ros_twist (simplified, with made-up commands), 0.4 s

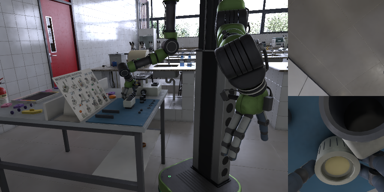R 317 -402 44, 6 -20 -98, 96 26 1, 47, tips 0 -32 145, 12 32 147, -12 32 147. L 443 594 175, 0 0 -100, -100 0 0, 126, tips 0 75 145, 12 -74 147, -12 -74 147. Base. Camera 889 856 438, -47 -84 -27, -87 50 -4

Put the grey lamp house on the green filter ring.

right_twist: {linear: {x: -0.001, y: 0.000, z: 0.094}, angular: {x: 0.00, y: 0.00, z: 0.00}}
right_gripper: {position: 0.033}
right_thumb: {thumb_x: 0.000, thumb_y: 0.000, thumb_z: 0.000}
right_index: {index_x: 0.000, index_y: 0.000, index_z: 0.000}
right_middle: {middle_x: 0.000, middle_y: 0.000, middle_z: 0.000}
left_twist: {linear: {x: 0.000, y: 0.000, z: 0.000}, angular: {x: 0.00, y: 0.00, z: 0.00}}
left_gripper: {position: 0.126}
left_thumb: {thumb_x: 0.000, thumb_y: 0.000, thumb_z: 0.000}
left_index: {index_x: 0.000, index_y: 0.000, index_z: 0.000}
left_middle: {middle_x: 0.000, middle_y: 0.000, middle_z: 0.000}
cmd_vel: {linear: {x: 0.000, y: 0.000}, angular: {z: 0.000}}
